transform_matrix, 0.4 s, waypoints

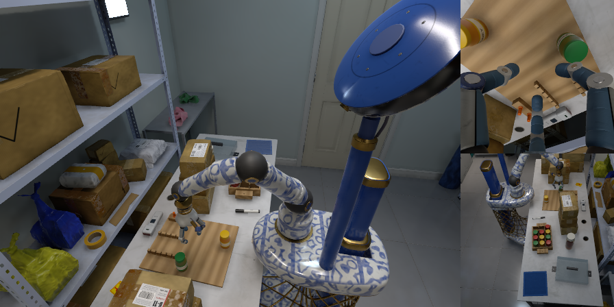R 492 110 161, -1 -1 -100, 94 35 -1, 56, tips 0 -36 146, 31 18 146, -31 18 146. Base. Camera 145 749 1041, 20 -81 -56, -98 -21 -3
matrix: -0.346 0.938 -0.007 0.492 0.938 0.346 -0.008 0.110 -0.005 -0.009 -1.000 0.161; gripper: 0.056; thumb: 0.000 -0.036 0.146; index: 0.031 0.018 0.146; middle: -0.031 0.018 0.146
base: 0.000 0.000 0.000

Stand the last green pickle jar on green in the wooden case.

matrix: -0.347 0.938 0.008 0.519 0.938 0.347 0.001 0.174 -0.002 0.008 -1.000 0.134; middle: -0.032 0.019 0.146
